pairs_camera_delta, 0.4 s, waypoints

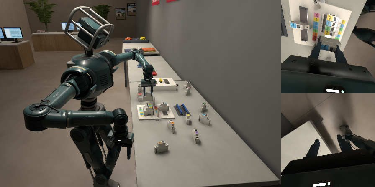R -88 288 823, -1 91 42, -98 -8 16, 58. L 58 6 1404, 0 91 41, -100 4 -7, 43. Base. Camera 752, 0 -91 -42

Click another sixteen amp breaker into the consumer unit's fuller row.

L: position x=+1 y=+28 z=+13 rotation rx=+0.0 ry=-0.4 rz=-0.2 grip=-11
